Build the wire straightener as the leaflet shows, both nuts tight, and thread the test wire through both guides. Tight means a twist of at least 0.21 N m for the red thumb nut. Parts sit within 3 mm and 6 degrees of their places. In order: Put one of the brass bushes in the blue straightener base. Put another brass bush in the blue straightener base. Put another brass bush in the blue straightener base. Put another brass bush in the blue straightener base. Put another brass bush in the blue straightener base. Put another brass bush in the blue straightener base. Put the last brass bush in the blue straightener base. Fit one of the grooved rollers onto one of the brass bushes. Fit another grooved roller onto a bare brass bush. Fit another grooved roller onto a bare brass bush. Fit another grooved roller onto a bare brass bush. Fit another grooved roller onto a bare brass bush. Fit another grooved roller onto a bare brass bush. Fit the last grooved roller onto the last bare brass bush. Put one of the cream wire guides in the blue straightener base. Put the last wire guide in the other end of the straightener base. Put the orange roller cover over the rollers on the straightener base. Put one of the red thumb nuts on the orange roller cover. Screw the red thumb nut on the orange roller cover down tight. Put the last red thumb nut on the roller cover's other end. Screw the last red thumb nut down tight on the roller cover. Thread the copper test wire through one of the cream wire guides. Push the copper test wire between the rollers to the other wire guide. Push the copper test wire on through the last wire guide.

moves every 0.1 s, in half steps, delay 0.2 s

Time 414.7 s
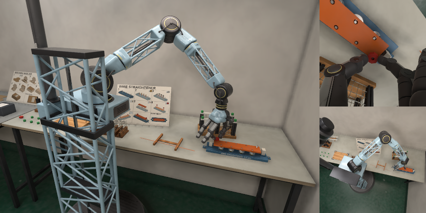C521 R583641503500600500402500481020t500478675i530615665m500521677r470613666e509497551

R500504502500580500500m500493498
R500502500500550500500
hold
hold
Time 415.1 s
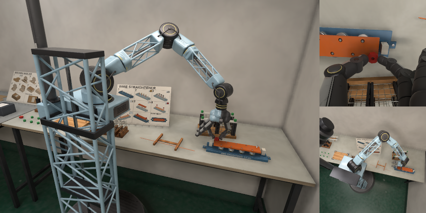C521 R583641504500600500406500535020t500478675i530615665m500521677r470613666e507504559

hold
Rt500501500i500502499m500497499
R500500500t500499500i500501500m500499500
Rm500501500
R500500500t500499500
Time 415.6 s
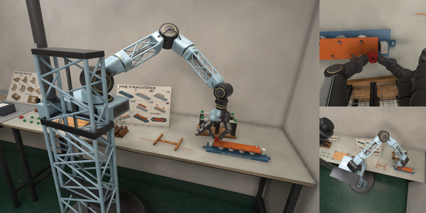C521 R583641504500600500407500536020t500478675i530616665m500521678r470613666e507504559

Rt500499500i500499501m500501500
R500498500500494500500t500498500m500501500
R500498500500464500500t500496500m500504500e501492492
R500498500500430500500
R500500498500414500500t500497500i500504497r500505497e509456449
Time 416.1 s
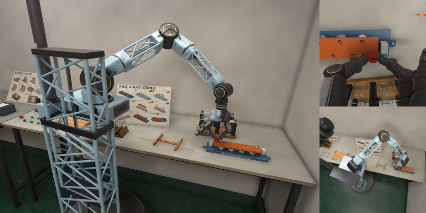C521 R583641504500600500405500531024t500476675i530615665m500523678r470613666e507503558

R500500498500410500500t500497501i500507494r500508494e510450437
R500498498500410500500i500507494m500501500r500508494
R500498502500410500500t500498501r500506495
R500498502500410500500i500505496
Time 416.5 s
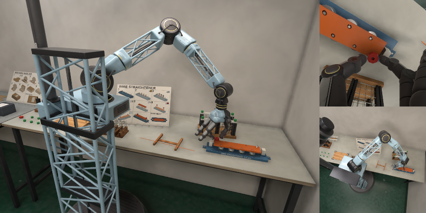C521 R583641503500600500406500466031t500472675i530619662m500527678r470619662e509494547

R500498500500410500500i500505496r500502498
R498500500500408500500t500499500
R500498500500406500500
R500498498500404500500r500503497
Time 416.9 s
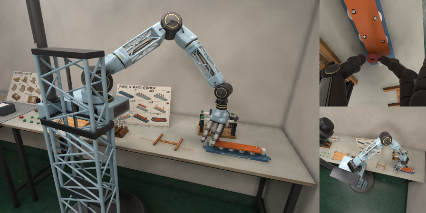C521 R583641504500600500442500419033t500471676i530623658m500527678r470624658e510490540

R500498500500402500500i500502498
R498500500500402500500
R500500500500402500500
R500500500500400500500
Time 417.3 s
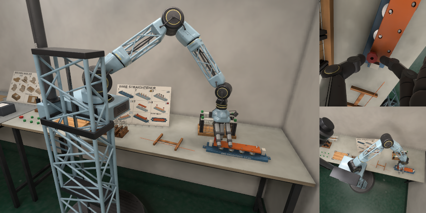C521 R583641504500600500522500402034t500470676i530623659m500527678r470622659e511484527

R500500500500400500500i500503497
R500498500500398500500
R498498500500398500500
R498500500500396500500
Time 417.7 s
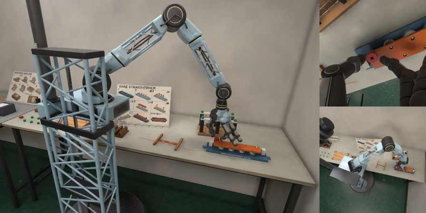C521 R583641504500600500584500445034t500470676i530623659m500527678r470622659e512481516

R498500500500394500500
R500502500500394500500
R500502500500402500500
R500502500500438500500
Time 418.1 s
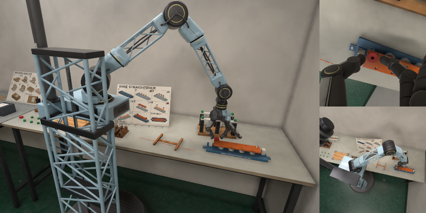C521 R583641504500600500597500523034t500470676i530622659m500527678r470622659e513479504

R500500500500478500500
hold
hold
R500502500500500500500t500501500i500502498m500499500r500502498
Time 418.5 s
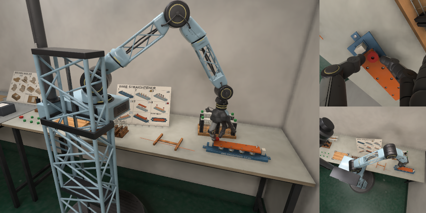C521 R583641504500600500581500558034t500470676i530622659m500527678r470622659e513479500

R500504500t500505500m500496500
hold
Rt500505500i500503497m500496500r500503497
Rt500505500m500496500
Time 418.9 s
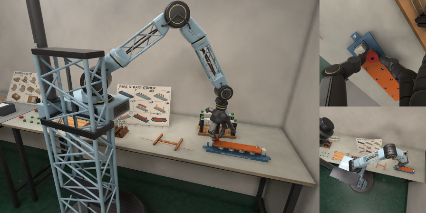C521 R583642504500600500581500558028t500474676i530621660m500524678r470621660e514480500

R500500500500508500500t500501500m500496500
R500500500500544500500t500502499m500497499
R500500502500584500500t500508497i500501499m500489496r500501499
R500500500500604500500t500513495i500497502m500481492r500497502
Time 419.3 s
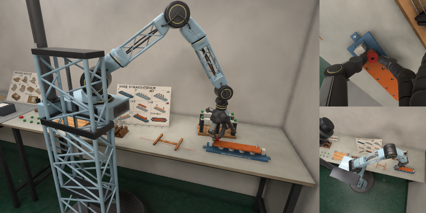C521 R583642504500600500589500546024t500475676i530621660m500523678r470621660e514480502

R500500500500608500500t500515495i500494505m500479492r500493505
R500500500500606500500t500515495i500493505r500493505
R500500500500604500500i500495503r500496503
R500500500500602500500t500511496i500497502m500486495
